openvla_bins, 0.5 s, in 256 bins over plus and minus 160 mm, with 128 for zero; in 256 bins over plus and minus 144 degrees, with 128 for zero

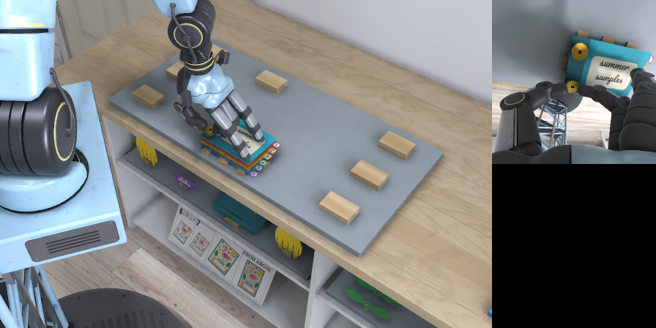R -78 -75 1321, 9 69 72, 85 33 -41, 16, tips 0 -23 158, 30 106 171, 0 16 160, -30 106 171. Camera 973, 0 -69 -72

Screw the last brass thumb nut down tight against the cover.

126 128 128 131 158 160 1 128 128 128 128 128 128 128 128 128 128 128 128
